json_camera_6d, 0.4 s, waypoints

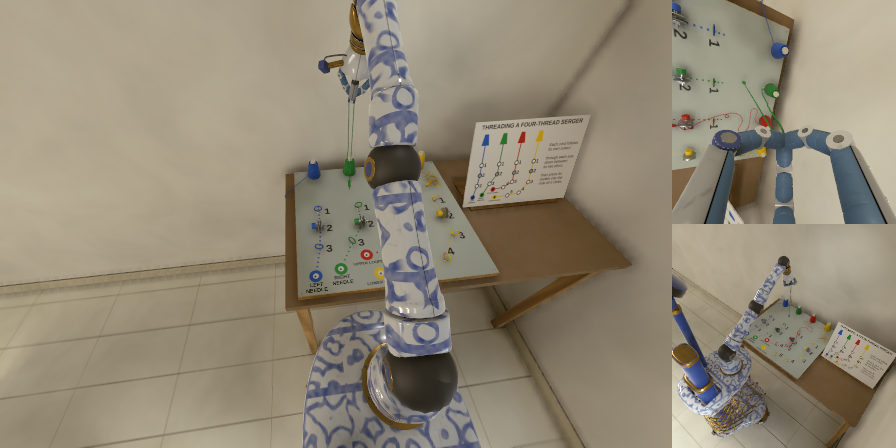R 47 -360 679, -8 24 97, 18 -95 25, 0, tips 0 -6 135, 5 4 135, -6 4 135. Base. Head -6 51. Camera 1456, 0 -62 -78
{"arm": {"position": [0.047, -0.360, 0.679], "rotation": [-0.981, -0.192, -0.036, 0.177, -0.951, 0.254], "gripper": 0.000, "thumb": [0.000, -0.006, 0.135], "index": [0.005, 0.004, 0.135], "middle": [-0.006, 0.004, 0.135]}, "base": [0.000, 0.000, 0.000], "head": [-0.113, 0.897]}

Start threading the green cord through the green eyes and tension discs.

{"arm": {"position": [0.047, -0.360, 0.679], "rotation": [-0.981, -0.192, -0.036, 0.177, -0.951, 0.254], "gripper": 0.000, "thumb": [0.000, 0.001, 0.130], "index": [-0.003, -0.002, 0.129], "middle": [0.002, -0.001, 0.129]}, "base": [0.000, 0.000, 0.000], "head": [-0.111, 0.897]}
